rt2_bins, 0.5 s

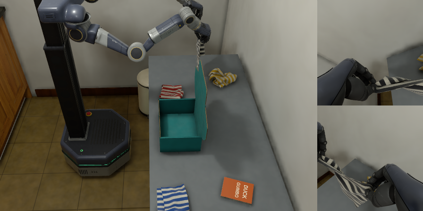R 701 -79 1092, -8 34 -94, 98 21 0, 0, tips 16 44 122, 21 56 125, 4 54 124, -13 52 122, -28 54 109. L 701 116 1092, 8 3 -100, -92 -38 -9, 0, tips 16 -42 124, 22 -56 126, 4 -53 125, -12 -48 122, -28 -50 110. Base. Camera 448 -1612 2044, 1 72 -69, 100 -2 0

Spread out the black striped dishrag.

0 128 128 128 128 128 128 255 128 128 128 128 128 128 128 128 128 128 128 128 128 128 128 128 128 128 128 128 130 255 128 128 128 128 128 128 128 128 128 128 128 128 128 128 128 128 128 128
